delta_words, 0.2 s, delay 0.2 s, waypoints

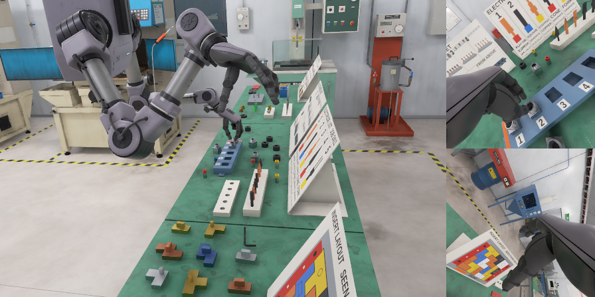R 40 197 740, 2 82 -58, 95 -19 -24, 96, tips 15 -12 123, 26 105 124, 5 106 125, -16 106 122, -40 102 103. L 13 582 1572, 1 100 -5, -94 3 33, 12, tips 15 -33 124, 22 -60 125, 5 -60 125, -11 -40 66, -27 -38 59. Base. Camera 666, -2 38 93, 100 6 0

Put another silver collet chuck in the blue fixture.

R right 0 L right 50 up 20 away 40 tipaway 1 cw 12 open 26t500513500i501487500m500487500r500500500l500500500 B500501500
